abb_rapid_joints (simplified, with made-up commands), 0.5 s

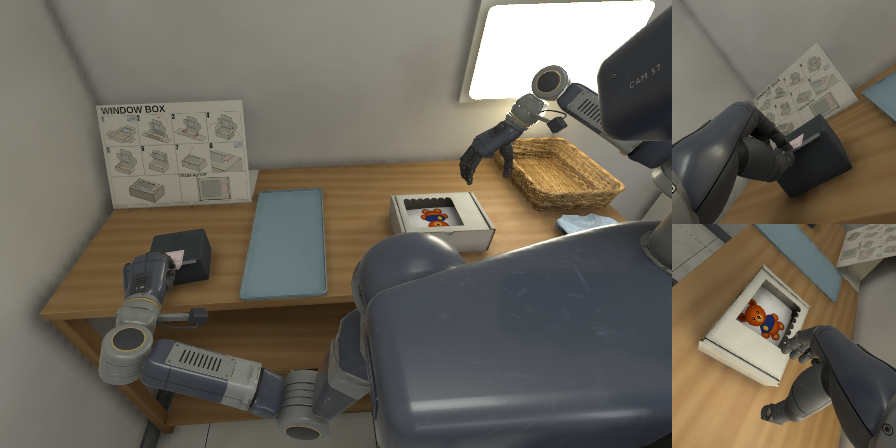R joints 29 94 -72 63 105 -89 -52, 559 -120 935, 4 -17 -98, 5 98 -17, 76, tips 15 1 125, 21 92 126, 4 92 125, -12 93 121, -27 92 108. L joints 83 31 -1 82 77 -76 -64, 364 636 864, 71 13 -69, -68 -12 -72, 0, tips 15 -41 123, 17 -53 126, 6 -44 68, -10 -40 60, -21 -40 54. Torso joints 435. Base. Camera -138 299 1400, 76 -3 -65, -6 -100 -2
T_ROB_R: MoveAbsJ [29.3,93.6,-72.2,63.3,105.3,-88.6,-51.5], v10, fine, tool0;
T_ROB_R: g_MoveTo 75.6;
T_ROB_R: Set_thumb [14.8,1.4,124.9];
T_ROB_R: Set_index [20.9,92.1,125.6];
T_ROB_R: Set_middle [4.1,92.1,125.1];
T_ROB_R: Set_ring [-12.1,92.7,121.4];
T_ROB_R: Set_little [-27.3,92.4,108.1];
T_ROB_L: MoveAbsJ [82.8,31.1,-1.0,82.5,76.9,-76.3,-63.9], v10, fine, tool0;
T_ROB_L: g_MoveTo 0.0;
T_ROB_L: Set_thumb [15.1,-41.3,122.7];
T_ROB_L: Set_index [16.9,-53.0,125.7];
T_ROB_L: Set_middle [6.4,-43.8,67.8];
T_ROB_L: Set_ring [-9.7,-40.0,59.7];
T_ROB_L: Set_little [-21.2,-39.6,54.1];
Set_torso [435.0];
Set_base [0.0,0.0,0.0];

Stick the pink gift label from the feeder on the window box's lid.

T_ROB_R: g_MoveTo 75.3;
T_ROB_R: Set_thumb [14.9,1.2,124.9];
T_ROB_R: Set_index [20.9,92.0,124.8];
T_ROB_R: Set_middle [4.2,91.5,125.1];
T_ROB_R: Set_ring [-12.1,92.6,121.4];
T_ROB_R: Set_little [-27.9,94.4,107.1];
T_ROB_L: MoveAbsJ [86.3,31.6,0.5,86.1,77.3,-82.0,-60.8], v80, fine, tool0;
T_ROB_L: g_MoveTo 0.4;
T_ROB_L: Set_thumb [17.7,-55.1,116.7];
T_ROB_L: Set_index [20.5,-30.3,115.0];
T_ROB_L: Set_middle [6.4,-43.9,63.4];
T_ROB_L: Set_ring [-9.7,-41.4,57.0];
T_ROB_L: Set_little [-21.3,-40.8,51.1];
Set_base [0.2,0.0,0.0];
